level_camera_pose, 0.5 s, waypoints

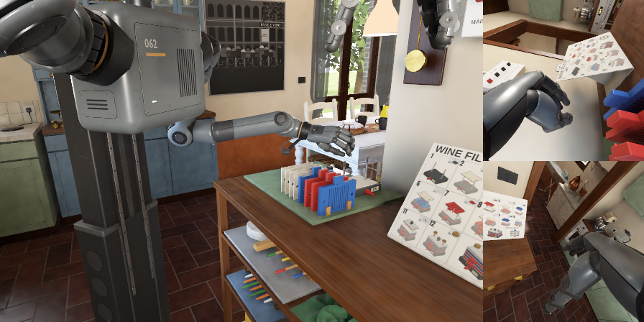R 172 -23 402, 0 100 0, 90 0 -43, 96, tips 17 -13 122, 29 106 123, 6 107 125, -18 107 121. L 335 291 993, 77 63 13, -49 45 74, 14, tips 17 -32 123, 25 -62 125, 6 -62 124, -14 -63 121. Base. Camera 499, -1 30 95, 100 3 0
R543494350500600500590500457096t500500500i500500500m500500500r500500500 L584573498577563513451545574014t500500500i500500500m500500500r500500500 B500500500

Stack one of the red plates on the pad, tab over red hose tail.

L567585505563571530457500590014i500499500
